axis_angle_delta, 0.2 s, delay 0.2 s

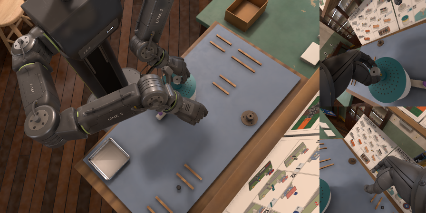R 584 1 1102, -7 16 -98, 92 39 0, 26, tips 12 12 104, 12 66 105, 6 36 62, -8 34 55, -18 32 50. L 443 77 1024, 0 0 -100, -79 -61 0, 22, tips 13 -20 104, 20 -54 105, 5 -55 105, -9 -35 47, -18 -35 43. Base. Camera 775 -229 1904, -33 20 -92, 72 69 -11

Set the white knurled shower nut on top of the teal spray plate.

right position: 0.0 0.0 0.0; rotation: -1.00 0.04 0.03 0.1; gripper: 2.6; thumb: 0.0 0.0 0.0; index: 0.0 0.0 0.0; middle: 0.0 0.0 0.0; ring: 0.0 0.0 0.0; little: 0.0 0.0 -0.1
left position: 0.1 0.1 -2.1; gripper: 0.7; thumb: 0.1 -1.5 -0.3; index: -0.1 0.6 -0.2; middle: 0.0 0.8 -0.3; ring: 0.0 0.0 0.0; little: 0.0 0.0 0.0
base: 0.0 0.0 0.0
